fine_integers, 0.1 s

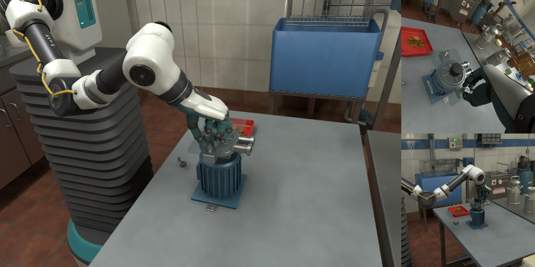R 594 -374 194, 0 -1 -100, 84 54 0, 8, tips 13 35 124, 24 57 125, 5 60 125, -10 43 56, -22 42 51. Base. Camera 754 -887 552, -28 80 -53, 96 29 -6
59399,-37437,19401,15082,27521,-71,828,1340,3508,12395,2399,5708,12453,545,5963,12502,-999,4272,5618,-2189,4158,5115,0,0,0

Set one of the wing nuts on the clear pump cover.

59412,-37437,19309,16858,26489,-70,0,1440,3808,12295,2299,5608,12453,545,5663,12402,-1029,4211,5636,-2137,4122,5114,2,4,-2
